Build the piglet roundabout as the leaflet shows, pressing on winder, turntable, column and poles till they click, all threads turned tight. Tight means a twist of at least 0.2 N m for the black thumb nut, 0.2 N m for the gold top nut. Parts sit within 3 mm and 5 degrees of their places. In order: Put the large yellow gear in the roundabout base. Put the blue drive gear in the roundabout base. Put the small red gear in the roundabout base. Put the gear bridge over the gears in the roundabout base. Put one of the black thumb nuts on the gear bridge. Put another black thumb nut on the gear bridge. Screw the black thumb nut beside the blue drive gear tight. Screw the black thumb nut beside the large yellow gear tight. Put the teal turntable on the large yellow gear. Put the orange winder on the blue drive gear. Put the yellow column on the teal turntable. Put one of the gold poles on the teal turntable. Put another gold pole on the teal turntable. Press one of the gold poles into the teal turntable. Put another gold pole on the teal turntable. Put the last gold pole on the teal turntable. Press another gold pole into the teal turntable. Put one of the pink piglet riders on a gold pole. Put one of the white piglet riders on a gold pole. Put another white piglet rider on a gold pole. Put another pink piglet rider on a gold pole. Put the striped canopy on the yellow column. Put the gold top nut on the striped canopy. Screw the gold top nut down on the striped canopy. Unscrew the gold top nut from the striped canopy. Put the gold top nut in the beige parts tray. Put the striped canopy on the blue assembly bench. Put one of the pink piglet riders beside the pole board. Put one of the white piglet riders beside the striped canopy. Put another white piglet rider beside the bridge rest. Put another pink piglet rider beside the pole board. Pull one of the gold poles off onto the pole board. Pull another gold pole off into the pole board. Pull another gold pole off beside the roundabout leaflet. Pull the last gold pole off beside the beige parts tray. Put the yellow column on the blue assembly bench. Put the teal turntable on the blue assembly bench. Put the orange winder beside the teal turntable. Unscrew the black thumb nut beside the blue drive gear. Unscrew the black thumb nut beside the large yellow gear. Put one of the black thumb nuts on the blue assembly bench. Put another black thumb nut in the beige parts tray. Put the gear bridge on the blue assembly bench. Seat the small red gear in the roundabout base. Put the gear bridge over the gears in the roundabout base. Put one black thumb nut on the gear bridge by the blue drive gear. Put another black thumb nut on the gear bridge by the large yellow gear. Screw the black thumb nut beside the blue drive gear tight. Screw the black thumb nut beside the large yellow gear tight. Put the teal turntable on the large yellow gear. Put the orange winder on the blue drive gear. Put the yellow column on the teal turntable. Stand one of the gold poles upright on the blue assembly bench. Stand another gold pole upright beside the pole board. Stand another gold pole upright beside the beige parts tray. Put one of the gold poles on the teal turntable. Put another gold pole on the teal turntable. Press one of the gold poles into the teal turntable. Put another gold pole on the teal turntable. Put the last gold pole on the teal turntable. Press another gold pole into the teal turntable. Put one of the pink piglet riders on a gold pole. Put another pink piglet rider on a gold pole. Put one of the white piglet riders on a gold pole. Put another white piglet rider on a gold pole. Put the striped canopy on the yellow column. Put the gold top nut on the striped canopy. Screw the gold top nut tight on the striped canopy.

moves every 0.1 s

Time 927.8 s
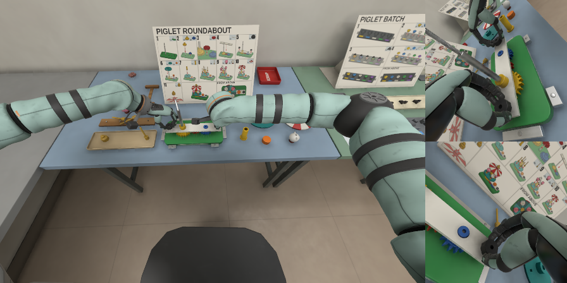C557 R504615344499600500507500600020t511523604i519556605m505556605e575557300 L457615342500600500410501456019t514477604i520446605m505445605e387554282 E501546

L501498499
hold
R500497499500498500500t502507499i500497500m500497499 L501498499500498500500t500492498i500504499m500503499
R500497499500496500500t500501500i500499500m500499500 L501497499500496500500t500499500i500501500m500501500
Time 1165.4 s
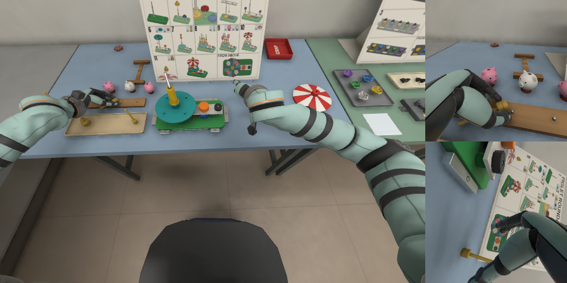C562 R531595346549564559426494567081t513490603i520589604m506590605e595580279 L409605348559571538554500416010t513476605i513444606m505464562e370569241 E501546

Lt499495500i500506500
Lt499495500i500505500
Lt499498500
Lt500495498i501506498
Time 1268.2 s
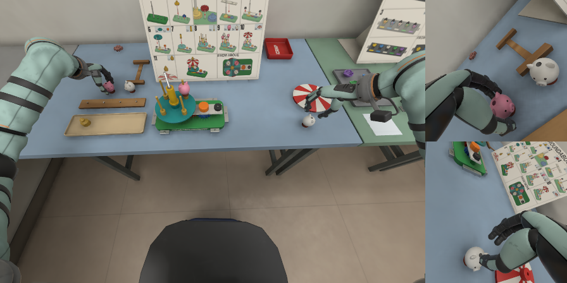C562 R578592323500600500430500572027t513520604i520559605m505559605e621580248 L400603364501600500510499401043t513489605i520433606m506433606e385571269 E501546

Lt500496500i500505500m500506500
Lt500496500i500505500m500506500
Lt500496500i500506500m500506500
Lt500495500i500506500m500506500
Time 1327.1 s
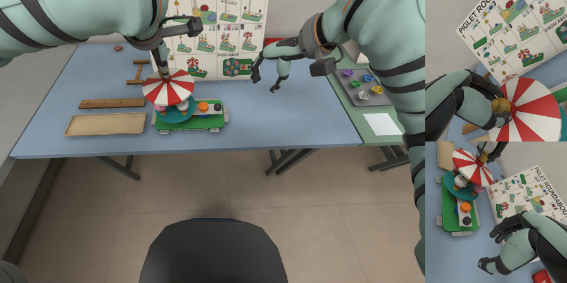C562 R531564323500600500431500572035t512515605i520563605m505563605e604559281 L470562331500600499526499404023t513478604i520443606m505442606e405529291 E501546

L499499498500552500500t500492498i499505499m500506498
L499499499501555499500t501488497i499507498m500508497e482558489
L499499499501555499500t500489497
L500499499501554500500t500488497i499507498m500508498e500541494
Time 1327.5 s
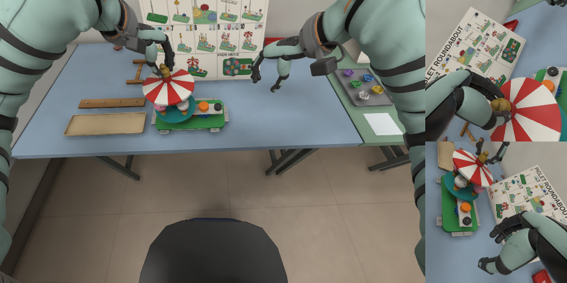C562 R531564323500600500431500572035t512515605i520563605m505563605e604560281 L470562331500600499447499415019t514476604i520445605m505444605e397551287 E501546

L500499499500554500500
L500499499500554499500m500507498e515521505
L500499499500554499500
L500498499500554500500e524500514
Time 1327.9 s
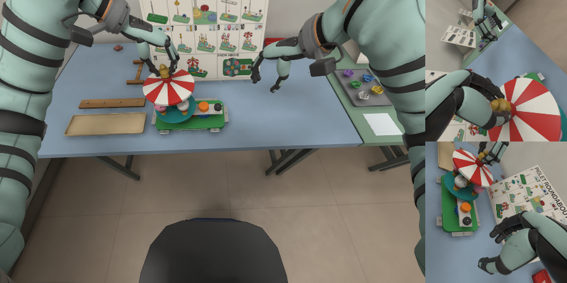C562 R531565323500600500431500572035t512515605i520563605m505563605e604560281 L470562331500600499402500482019t514476604i520445605m505444606e402560288 E501546

L501498499500554500500
L501498499500551500500
L501498499501532500500
hold
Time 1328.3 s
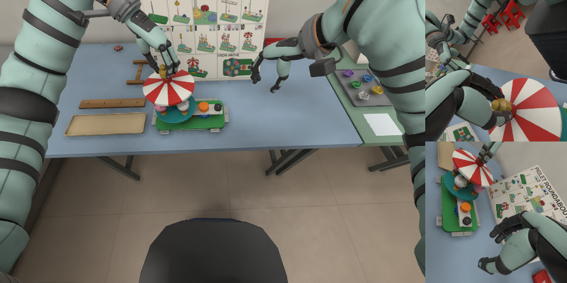C562 R531565323500600500431500572035t512515605i520563605m505563605e604560281 L470562331501600500408501540019t515477604i520446605m505445605e411555294 E501546

hold
hold
L501498499500497501500t498490497i500504499m500504498
L501498499500491501500t499497500i500501500m500501500
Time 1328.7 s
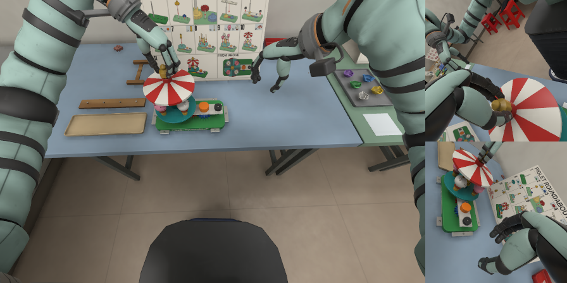C562 R531565323500600500431500572035t512515605i520563605m505563605e604560281 L470562331500600500407500537020t514477604i520446605m505445605e411555294 E501546

L501499499500473501500t500501500i500499500m500499500e491514493
L501499499500456500500i500498500m500499500
L500499499500448500500t501501500m500498500e479513486
L500498498500447500500t501501500i500497500m500497500
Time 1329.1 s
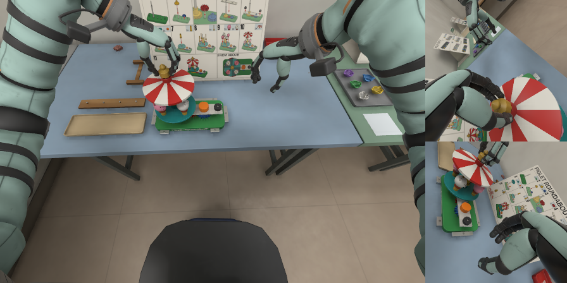C562 R531565323500600500431500572035t512515605i520563605m505563605e604560281 L470562331499600499404499472024t514480605i520444605m505443606e404560289 E501546

L500498498501447500500t501503500i500496500m500496500e482496490
L500498499501447500500t500502500
L500498499501448499500t499502500e493478499
L501498499500448499500i500499500
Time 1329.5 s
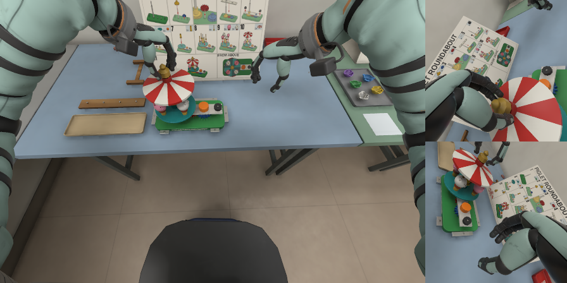C562 R531565323500600500431500572035t512515605i520563605m505563605e604560281 L470562331500600499454499411030t514482605i520440605m505439606e397553287 E501546

L501498498500447499500i500499500
L500498499501447500500
L501497499500448500500
L501497499500451499500e530452510
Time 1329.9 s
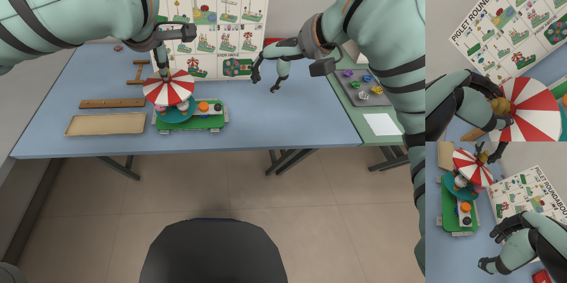C562 R531565323500600500431500572035t512515605i520563605m505563605e604560281 L470562331500600499532499405030t513482605i520439605m505439606e403532291 E501546

L500497499501469500500
L500497499501489500500
Lt499500500
hold
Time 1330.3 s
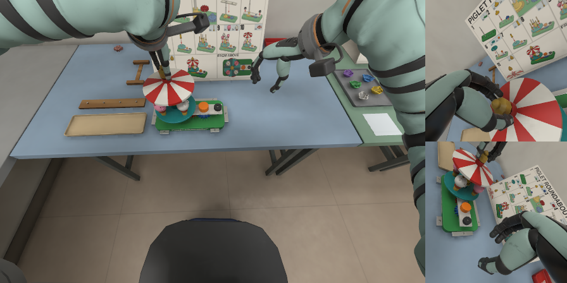C562 R531565323500600500431500572035t512515605i520563605m505563605e604560281 L470562332500600501549500413031t513483605i520439605m505439606e408524292 E501546

Lt499496500i500502500m500503500
L500499498499500500500t500494500i500504500m500506500
L499499498t500494500i500504500
Lt500496500i500505500m500502500
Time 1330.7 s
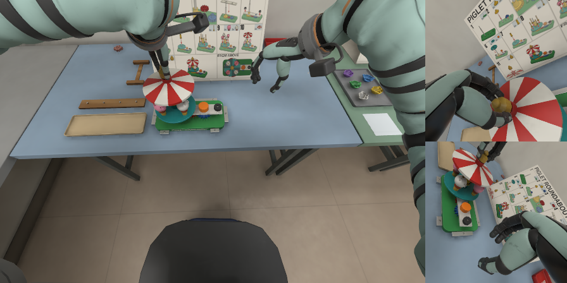C562 R531565323500600500431500572035t512515605i520563605m505563605e604560281 L469562331500600500549500413023t513478605i520442605m505443606e408524292 E501546

L499499498500504500500t500497499i500501500m500502499
L500499498499523500500t501492498i499502499m500504498
L500499498499544500500t501487496i499505498m500507497e475554495
L499499499500552500500i499507498m500508497
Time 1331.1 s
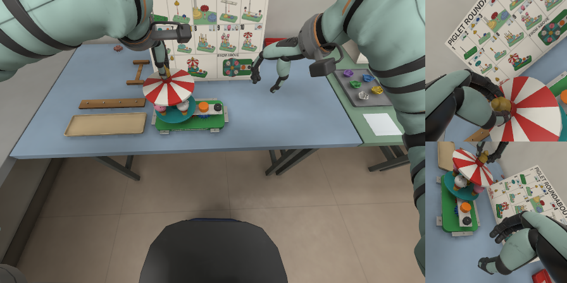C562 R531565323500600500431500572035t512515605i520563605m505563605e604560281 L470562331500600498506498400020t513476604i520442605m505443605e402535290 E501546

L499499499501554500500
L500499498501555500500e491550490
L501499499500554499500t500489497
L501499499500554499500e508531500
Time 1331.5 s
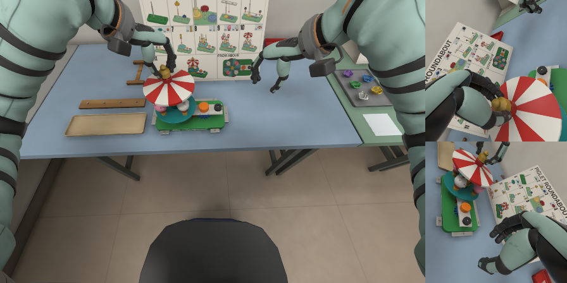C562 R531565323500600500431500572035t512515605i520563605m505563605e604560281 L469562331499600499431499428020t513476604i520443605m505444605e398555286 E501546

L501499498500554500500
L501499498500555500500e520510510
L501498498500555500500
L501498498501554500500e526491516
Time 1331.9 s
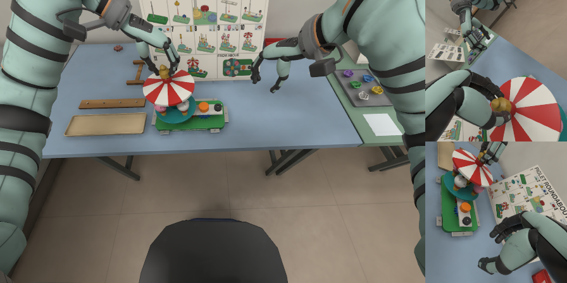C562 R531565323500600500431500572035t512515605i520563605m505563605e604560280 L469562331500600500400500503020t512476604i520443605m505444605e404560290 E501546

L501498498501550500500
L501498498501532501500
hold
hold
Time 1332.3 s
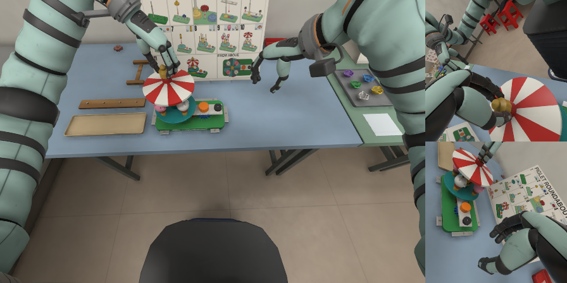C562 R531565323500600500431500572035t512515605i520563605m505563605e604560280 L469562331500600501408500540020t513477604i520444605m505445605e411555294 E501546

L500498497500500501500t501487496i499504499m500505498
hold
hold
L500498497500497501500t500490498i500503500m500504499
L500498498500491501500t500497500i500501500m500501500
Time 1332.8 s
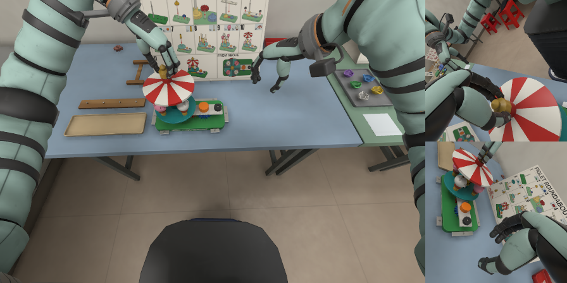C562 R531565323500600500431500572035t512515605i520563605m505563605e604560280 L469562331500600500407500537020t512477604i520444605m505445605e410555294 E501546

L500498498500473501500t500501500i500499500m500499500e491513494
L500499497500455501500t501501500m500499500
L500499498500448500500t501501500i500497500m500498500e479513486
L500498499501447500500t501502500i500497500m500498500
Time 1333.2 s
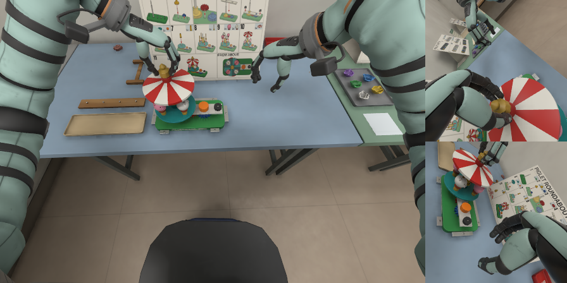C562 R531564323500600500431500572035t512515605i520563605m505563605e604560281 L470562331499600499404499473025t512480605i520442605m505442606e403560289 E501546

L499498499501446500500t500503500m500498499e483495490
L500498499501446500500
L501498499500447500500t500501500e493477500
L500499499500448500500
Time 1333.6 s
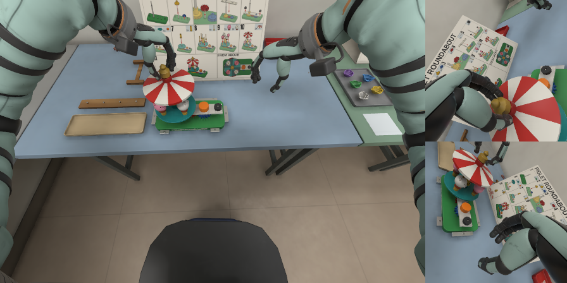C562 R531564323500600500431500572035t512515605i520563605m505563605e604560281 L470562331499600498454498411029t512482605i520441605m505440605e397553287 E501546

L500498499501448500500t501501500m500499500
L500497499501447500500i500499501
L501497499500447499500
L501497499500451499500i500499500e530453510
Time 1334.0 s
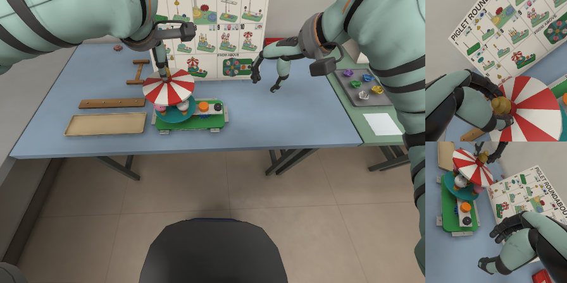C562 R531564323500600500431500572035t512515605i520563605m505563605e604560281 L469562331500600499531498405030t513482605i520439606m505439605e403532291 E501546

L500497499501469500500
hold
L499499498500498500500
hold
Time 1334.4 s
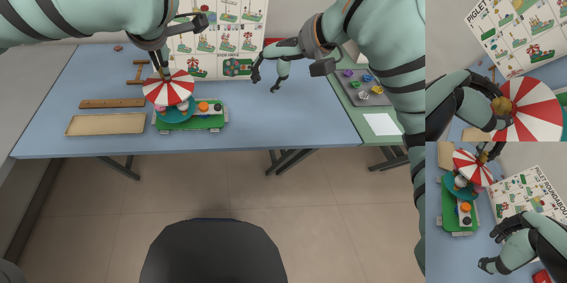C562 R531565323500600500431500572035t512515605i520563605m505563605e604560281 L469562331500600499549499413030t513482605i520439605m505439605e408524292 E501546

L500498499
Lt500497500i500502500m500502501
L501498499t500494500i500504500m500504501
L501498500m500504500
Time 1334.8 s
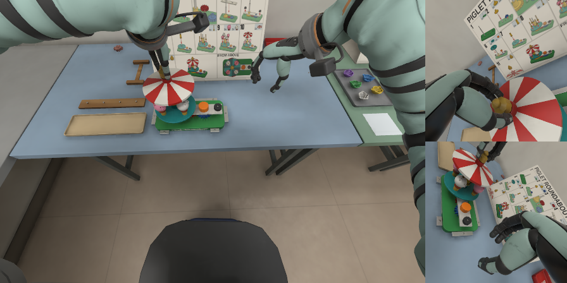C562 R531565323500600500431500572035t512515605i520563605m505563605e604560281 L470562331500600499549499413025t513479605i520441605m505442606e408524292 E501546

Lt500495500i500504500m500505500
L500499499501504500500t500498499i500501500m500502499
L500499498500524500500t500493498i500502499m500503498
L500499498500544500500t501488497i500504499m500505498e475554495
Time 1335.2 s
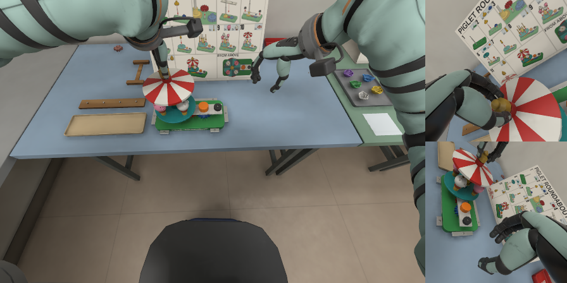C562 R531565323500600500431500572035t512515605i520563605m505563605e604560281 L470562331500600499525499403021t513477604i520443605m505442605e405529291 E501546

L499499499500552500500t501488497i499505499m500507498
L499499499500554500500i499505499m500508498
L500499499500554500500t500488497i499505499e491549490
L500499499500554499500
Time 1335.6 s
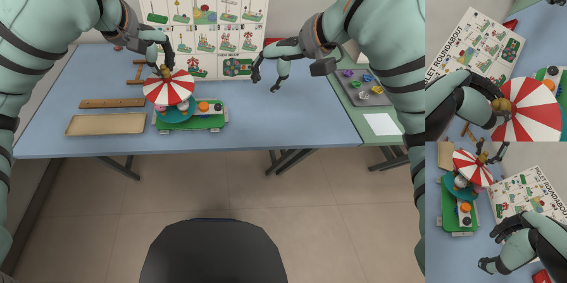C562 R531565323500600500431500572035t512515605i520563605m505563605e604560281 L470562331499600499446499416020t514476604i520444605m505444605e398551287 E501546

L500499499500554499500
L501499499500554500500e515521506
L501499499500554500500
L501499499500555500500
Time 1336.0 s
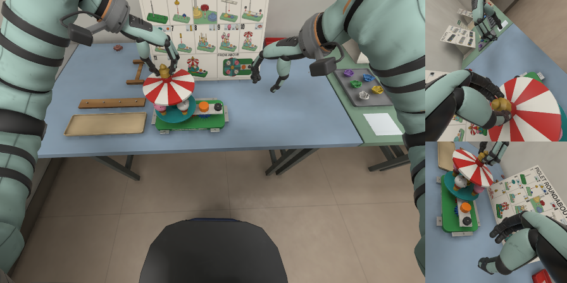C562 R531564323500600500431500572035t512515605i520563605m505563605e604560281 L469562331500600500402500482019t514476604i520444605m505444605e402560288 E501546

L501499499500555500500e527490516
L502498499500550500500
L502498499501531500500
L501498498501511500500
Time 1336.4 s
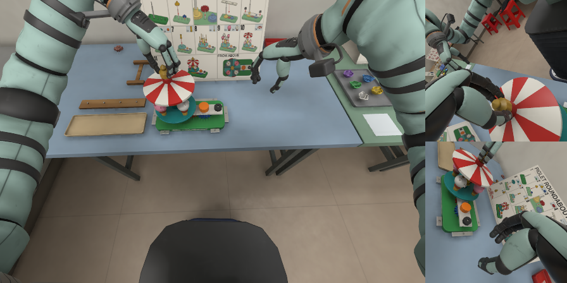C562 R531565323500600500431500572035t512515605i520563605m505563605e604560281 L470562332501600500408501540019t514477605i520444605m505444605e411555294 E501546

L501498498500502501500
hold
Lt498487496
Lt498490497i500503499m500504498
L501499498500497501500t499497499i500501499m500501499
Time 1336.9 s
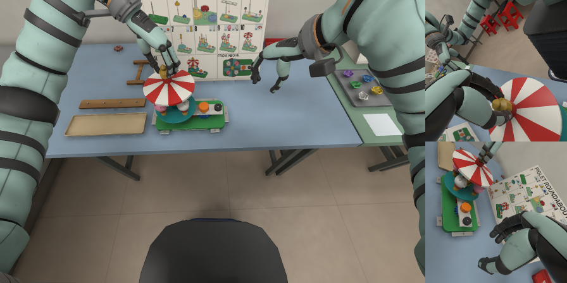C562 R531565323500600500431500572035t512515605i520563605m505563605e604560281 L470562332501600500408501540020t514477605i520444605m505444605e411555294 E501546

L501499498500491501500t500501500i500499500m500499500
L501499498500474501500i500498500m500499500
L501498499500456500500t501501500i500497500m500498500e483518488
L500498499500448500500t501501500i500497500m500497500
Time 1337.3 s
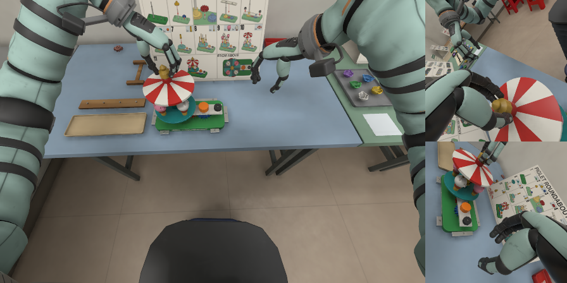C562 R531565323500600500431500572035t512515605i520563605m505563605e604560281 L470562332499600500400499503024t513480605i520443605m505443605e406559291 E501546

L500498498501447500500t501502499i500497500m500496500e480506487
L500498498501447500500t501502500
L500499499500448499500t500502500e487487494
L500498499500448499500t499501500
